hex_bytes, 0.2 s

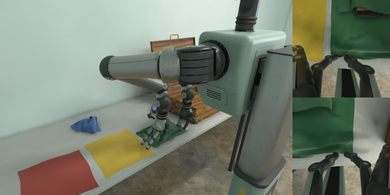R 234 649 1015, -2 100 6, 77 -2 63, 12, tips 0 -16 144, 23 102 130, 0 14 147, -23 102 130. L 80 649 889, -5 100 3, 77 2 64, 13, tips 0 16 145, 23 -97 134, 0 -15 147, -23 -101 130. Base. Camera 684, 1 41 91, 100 -2 0

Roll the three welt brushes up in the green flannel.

7FA8128358047717FBD3F8007C88078008008008008368008008008007F77F183D80276C804D308008328008007F37F88007C9800800800800800800800
